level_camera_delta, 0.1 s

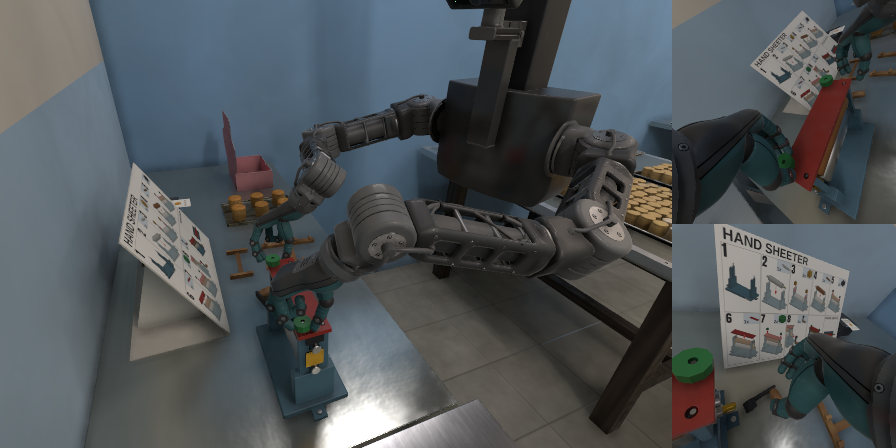R -131 462 688, -4 97 -22, -95 3 32, 38, tips 15 20 124, 24 74 125, 7 74 125, -10 40 66. L -40 399 422, 0 100 0, 97 0 -25, 18, tips 15 -29 124, 24 -61 125, 6 -63 125, -10 -43 56. Base. Camera 588, 1 48 88, 100 -3 0

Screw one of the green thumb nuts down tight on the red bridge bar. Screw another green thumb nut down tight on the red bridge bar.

R498515508497519499501t500500500i500500500m500500500r500500500 L498499498500500500485t499474491i498511496m500512495r500501501 B500500500
